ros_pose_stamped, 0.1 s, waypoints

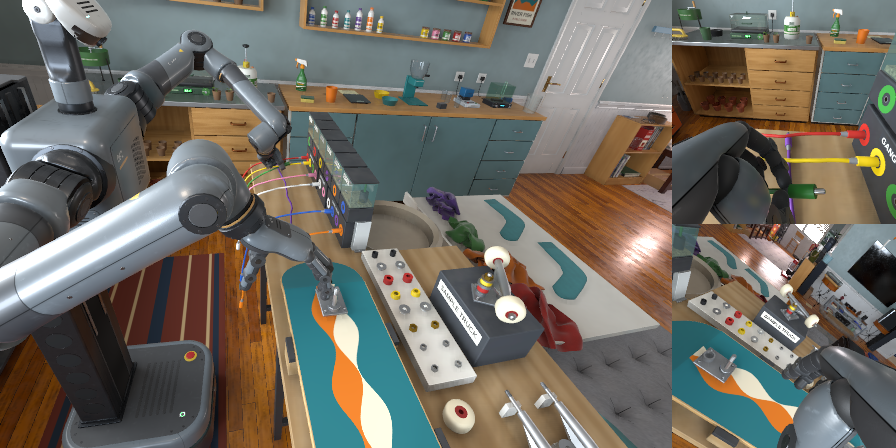R 444 -421 1174, 0 -1 -100, 100 0 0, 96, tips 17 -13 122, 29 106 123, 6 107 125, -18 107 121. L 512 357 993, 55 15 -82, 41 -90 12, 0, tips 15 -38 108, 24 -53 110, 6 -44 70, -13 -41 62. Base. Camera 393 -826 1570, 24 79 -56, 97 -21 12
right_pose: {position: {x: 0.4441, y: -0.4209, z: 1.1741}, orientation: {x: 0.707, y: 0.707, z: -0.003, w: 0.001}}
right_gripper: {position: 0.0960}
right_thumb: {thumb_x: 0.0169, thumb_y: -0.0127, thumb_z: 0.1219}
right_index: {index_x: 0.0291, index_y: 0.1060, index_z: 0.1235}
right_middle: {middle_x: 0.0056, middle_y: 0.1070, middle_z: 0.1246}
right_ring: {ring_x: -0.0180, ring_y: 0.1068, ring_z: 0.1211}
left_pose: {position: {x: 0.5116, y: 0.3566, z: 0.9931}, orientation: {x: -0.928, y: -0.220, z: -0.301, w: 0.008}}
left_gripper: {position: 0.0000}
left_thumb: {thumb_x: 0.0155, thumb_y: -0.0376, thumb_z: 0.1076}
left_index: {index_x: 0.0244, index_y: -0.0530, index_z: 0.1097}
left_middle: {middle_x: 0.0056, middle_y: -0.0437, middle_z: 0.0698}
left_ring: {ring_x: -0.0132, ring_y: -0.0406, ring_z: 0.0619}
base: {forward: 0.0000, left: 0.0000, turn_left: 0.000}

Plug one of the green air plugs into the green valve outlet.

right_pose: {position: {x: 0.4446, y: -0.4211, z: 1.1743}, orientation: {x: 0.707, y: 0.707, z: 0.000, w: 0.000}}
right_thumb: {thumb_x: 0.0168, thumb_y: -0.0127, thumb_z: 0.1219}
left_pose: {position: {x: 0.5479, y: 0.3618, z: 0.9615}, orientation: {x: -0.927, y: -0.221, z: -0.303, w: 0.004}}
left_gripper: {position: 0.0003}
left_thumb: {thumb_x: 0.0181, thumb_y: -0.0425, thumb_z: 0.1053}
left_index: {index_x: 0.0244, index_y: -0.0479, index_z: 0.1063}
left_middle: {middle_x: 0.0056, middle_y: -0.0437, middle_z: 0.0690}
left_ring: {ring_x: -0.0133, ring_y: -0.0406, ring_z: 0.0620}
base: {forward: 0.0000, left: 0.0000, turn_left: 0.001}
